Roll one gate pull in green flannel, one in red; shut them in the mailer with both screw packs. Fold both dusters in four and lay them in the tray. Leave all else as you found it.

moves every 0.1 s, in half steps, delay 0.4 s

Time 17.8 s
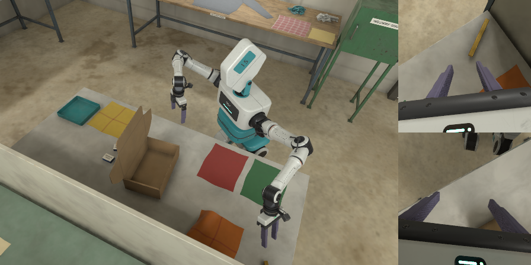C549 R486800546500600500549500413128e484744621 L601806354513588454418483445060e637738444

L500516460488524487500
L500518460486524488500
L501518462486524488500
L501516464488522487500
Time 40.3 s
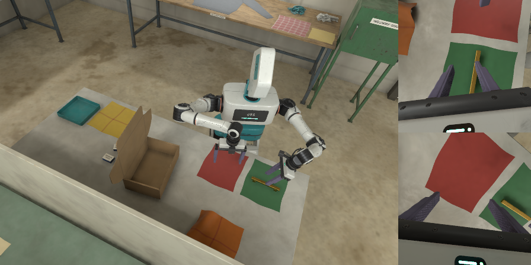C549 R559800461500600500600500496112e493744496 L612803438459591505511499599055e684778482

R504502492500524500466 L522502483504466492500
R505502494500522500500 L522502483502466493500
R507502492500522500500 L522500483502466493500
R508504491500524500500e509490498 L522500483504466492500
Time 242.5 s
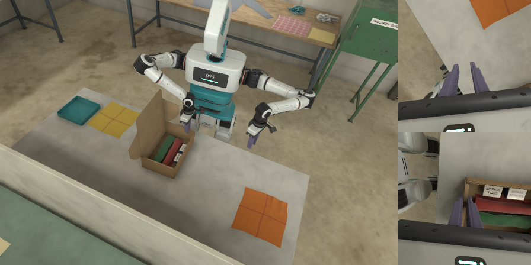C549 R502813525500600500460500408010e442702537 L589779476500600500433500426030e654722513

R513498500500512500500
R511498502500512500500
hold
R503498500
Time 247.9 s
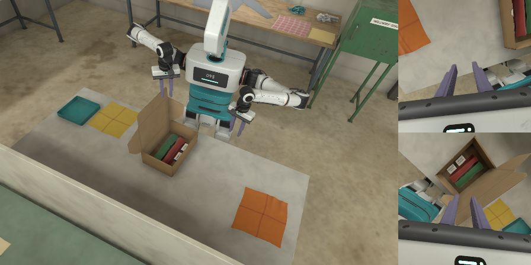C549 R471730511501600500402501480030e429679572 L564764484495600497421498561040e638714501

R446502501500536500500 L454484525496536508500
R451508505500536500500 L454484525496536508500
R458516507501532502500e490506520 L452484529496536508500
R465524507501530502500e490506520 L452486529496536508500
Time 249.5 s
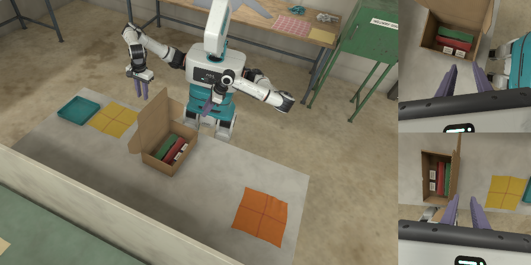C549 R441734511501600500411501546030e421684581 L520754511462593504508499600040e616712491

L454510552503510518500
L468508537502508513500
L483504518
hold
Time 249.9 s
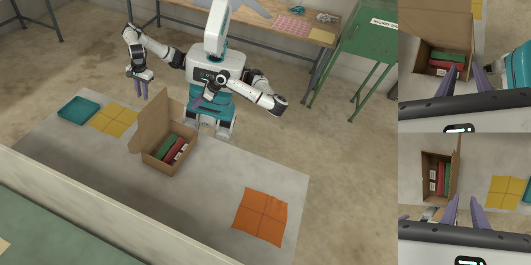C549 R441734511501600500411501546030e421684581 L506757526448584511521500598040e608716488

L500500500
hold
R500500500500500500470
R500502500 L496504501
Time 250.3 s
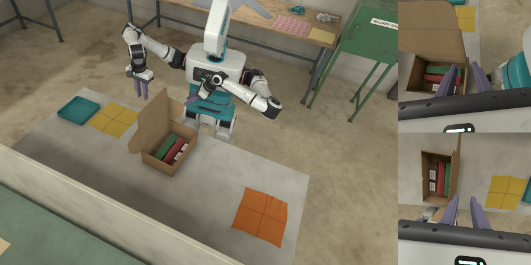C549 R441734511501600500411501546030e421684581 L498759534440579516526501596040e602719487

R502504499 L491510502
R503508498 L487518502
R506510498 L482524503
R506510498 L479528506
R506512498 L478528504
R506512495 L478528504500502500500
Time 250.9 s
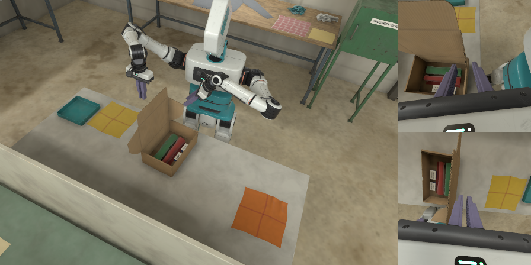C549 R441735511501600500411501546000e421684581 L497760534440579516526501596040e600720486

R506512495 L478528504e479510498
R508512497 L478530507e479506498
R506512498 L478528507
R506512498 L479526506
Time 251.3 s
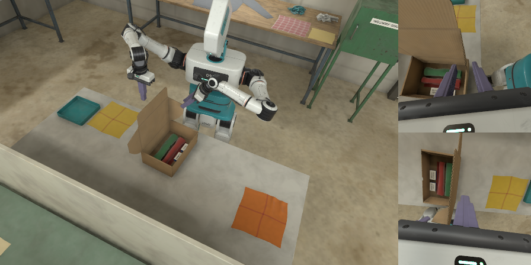C549 R443737510501600500411500546000e420684581 L493766535440579516526501596040e597722486

R506510498 L481524504
R505508496 L485518504
L491514502
R502502499 L496508501
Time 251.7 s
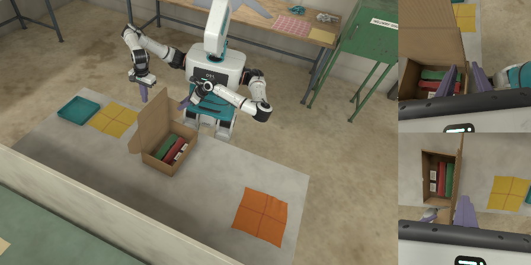C549 R444740510501600500411500546000e420685580 L488772536441579516527501596040e591724486

hold
hold
L500500500500502500493
hold
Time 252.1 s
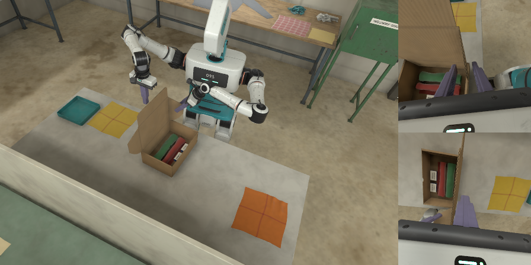C549 R445741509501600500411500546000e420685579 L485776537441579516527501596040e588727486

hold
hold
L500498500500500500493
hold
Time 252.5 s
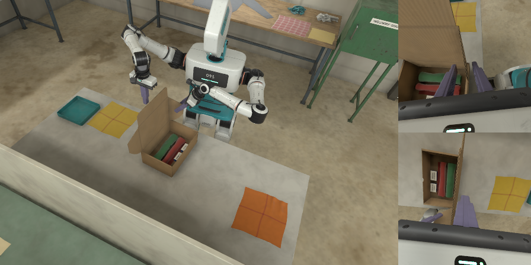C549 R445741509501600500411501546000e420685579 L484777537441579517528501596040e588727486

L500500500500500500493
hold
L500500500500500500493
hold
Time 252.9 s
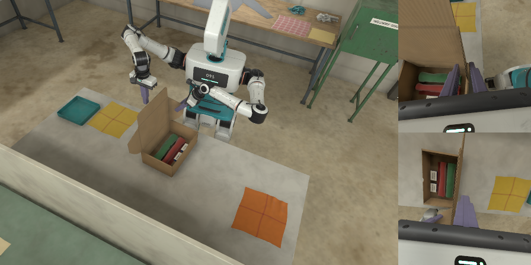C549 R445741509501600500411501546000e420685579 L484776537441579517528501596026e588727486

L500500500500500500496
hold
L500500500500500500497
hold
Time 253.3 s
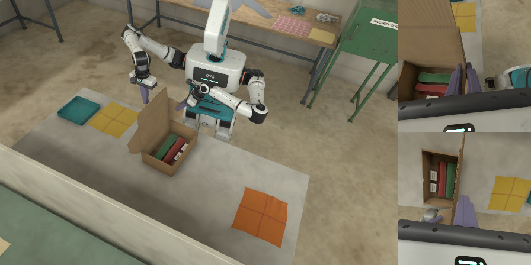C549 R445741509501600500411501546000e420685579 L484776537441579517528501596012e588727486

hold
hold
L502500499500498500497
hold
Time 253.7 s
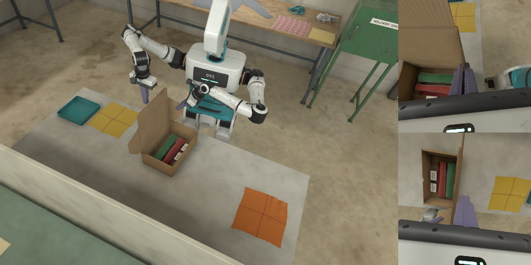C549 R445741509501600500411501546000e420685579 L484776538441579517528500596003e588727486

R508500497
R520500490
R523500487
R519498488
R516498491
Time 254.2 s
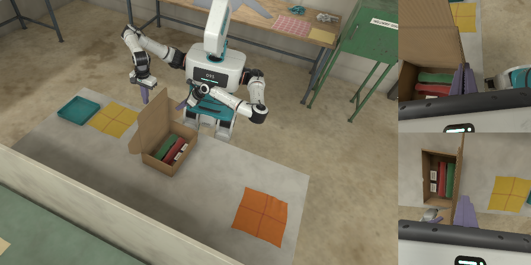C549 R445741509501600500411501546000e420685579 L484776537440579517528500596002e588727486

R518500491
R522502489
R524504489
R526506488
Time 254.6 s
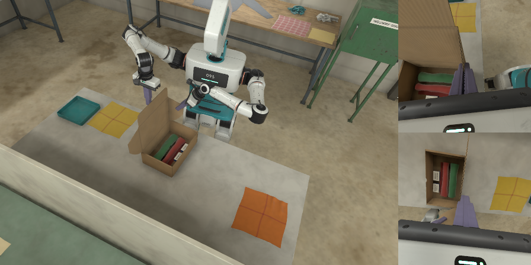C549 R450741506501600500411500546000e423684576 L485776537440578517528500596002e588727486

R526510488
R526514488
R526520488e514494485
R523522490
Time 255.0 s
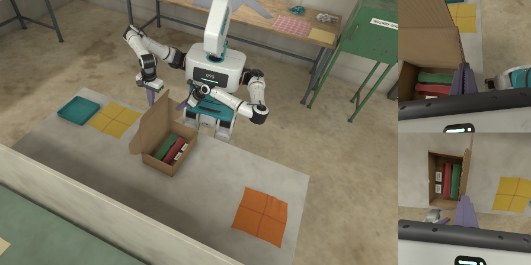C549 R454742504500600500411500546000e424683574 L485777537440578517527500596002e589728485

R518522491
R511518494
L498500501499502498500
hold
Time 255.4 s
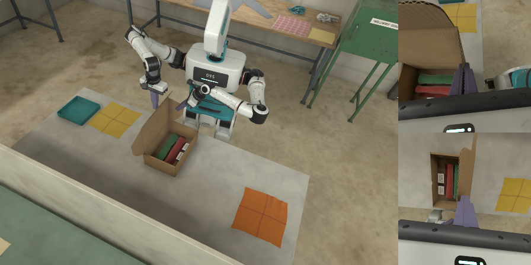C549 R459744502500600500411500546000e428681570 L485777537440578517527500596002e589728485

hold
hold
hold
hold
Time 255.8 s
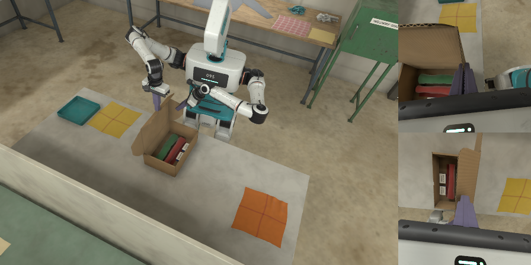C549 R461745501501600500411501546000e428682569 L484776537440578517527500596002e588727486

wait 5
R503508498
R506508495501500502500
R510512493502500503500
R512516493502500506500
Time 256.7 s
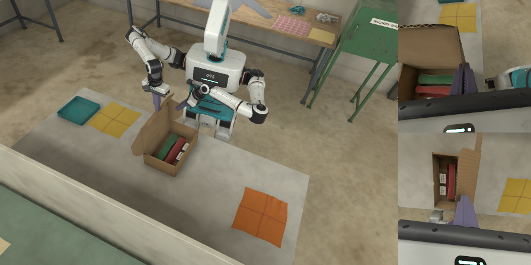C549 R461745501501600500411501546000e428682569 L484776537440578517527500596002e588727486

R512518493503500510500
R512518493504500512500
R512520493506500515500
R511522494506500515500
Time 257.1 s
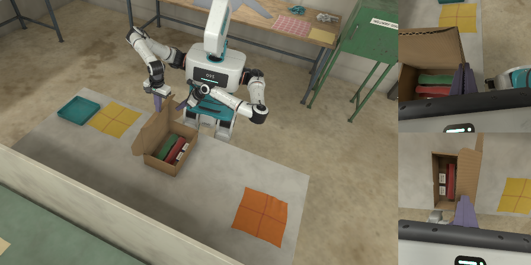C549 R463747500498600502411498546000e430681566 L484777537440578517527500596002e588728485

R508524494506500515500
R506524495508500517500
R505524496508500517500
R503524498506500515500
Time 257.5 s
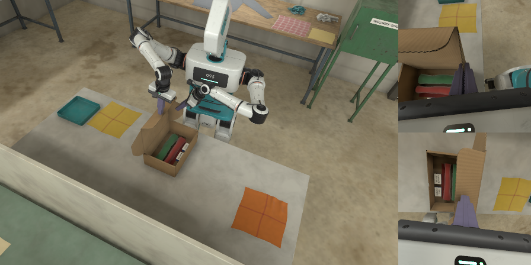C549 R465750499488599506412487545000e435680562 L484777537440578517527500596002e588728485

R502524499506500515500
R502524499506500515500
R499522498505500514500
R497520500504500512500
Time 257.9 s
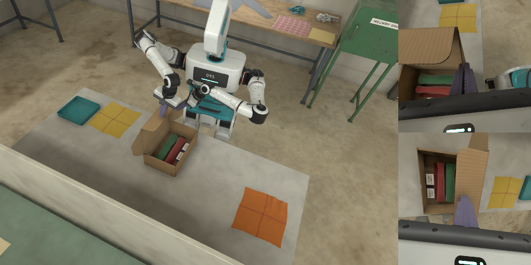C549 R466754499476596511414473544000e442679555 L484777537440578517527500596002e588728485

R497518500504500509500
R497516500503500508500
hold
hold
